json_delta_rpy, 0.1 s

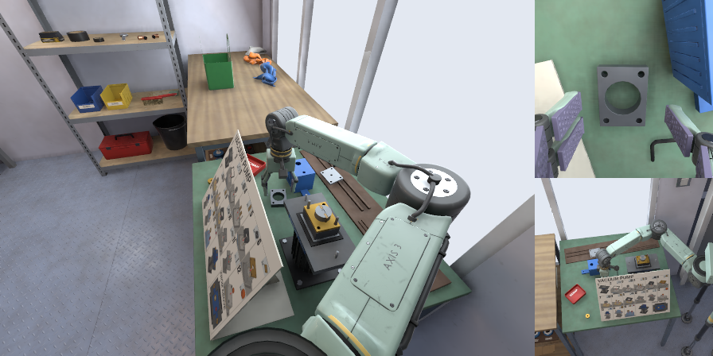R 772 -40 58, 0 0 -100, 4 -100 0, 80. Base. Head 0 42. Camera 240 0 586, 74 0 -67, 0 -100 0

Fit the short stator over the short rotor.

{"arm": {"position": {"x": 0.4, "y": 0.1, "z": -4.2}}}
